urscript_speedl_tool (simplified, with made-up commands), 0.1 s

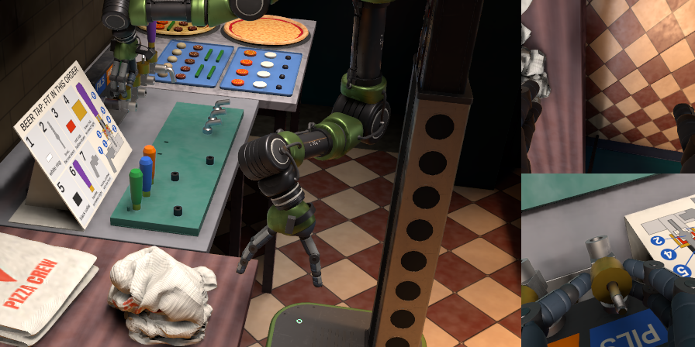R -324 865 1936, -6 98 -17, -29 -18 -94, 29, tips 0 -23 145, 12 23 146, -12 22 146. L 90 891 1180, -12 98 -15, 99 10 -13, 126, tips 0 75 145, 12 -74 147, -12 -74 147. Base. Camera 994, 3 50 87, 100 -6 0

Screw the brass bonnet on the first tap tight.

right: speedl(in_tool([0.006, 0.001, 0.001, 0.01, -0.30, 1.84]), a=5)
right: rq_move(227)
right: set_thumb([0.000, 0.000, 0.000])
right: set_index([0.000, 0.000, 0.000])
right: set_middle([0.000, 0.000, 0.000])
left: speedl(in_tool([0.000, 0.000, 0.000, 0.00, 0.00, 0.00]), a=5)
left: rq_move(0)
left: set_thumb([0.000, 0.000, 0.000])
left: set_index([0.000, 0.000, 0.000])
left: set_middle([0.000, 0.000, 0.000])
set_base([0.000, 0.000, 0.00])
